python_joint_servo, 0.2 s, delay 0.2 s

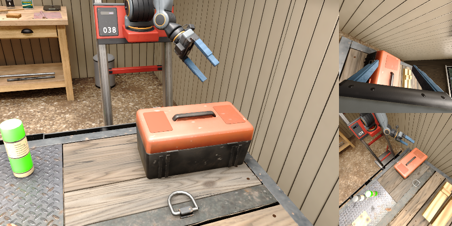R joints -4 15 144 138 40 -51, 526 150 302, 69 47 -55, 63 -3 77, 122. Torso joints 777. Camera 1423 -349 713, -80 31 -52, 32 94 7
arm.servo_j([-0.062, 0.261, 2.520, 2.411, 0.697, -0.891])
arm.gripper.move(0.122)
torso.move(0.777)

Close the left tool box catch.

arm.servo_j([-0.056, 0.187, 2.522, 2.338, 0.647, -0.807])
arm.gripper.move(0.128)
